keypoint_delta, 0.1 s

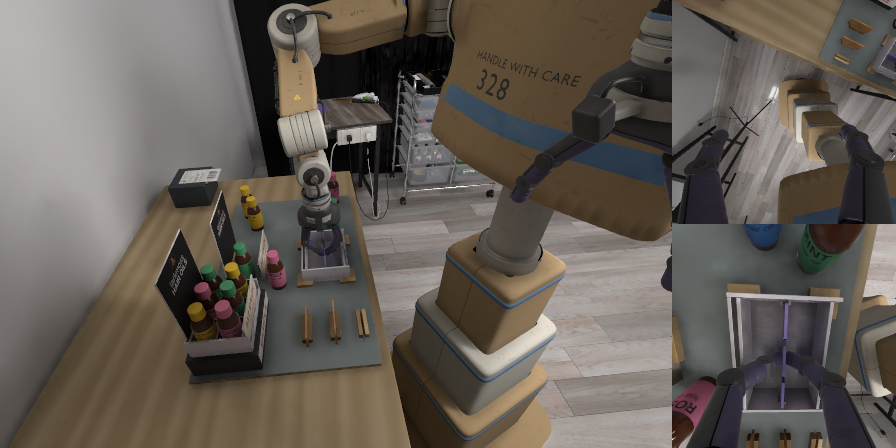R -52 546 576, 4 100 7, 100 -4 8, 0, tips 0 -8 145, 0 6 146. L 233 215 247, 0 100 0, -47 0 88, 126, tips 0 75 146, 0 -74 147. Base. Camera 591, -3 63 78, 100 4 0

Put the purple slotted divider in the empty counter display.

R500501500t500503498i500495498 B500500500
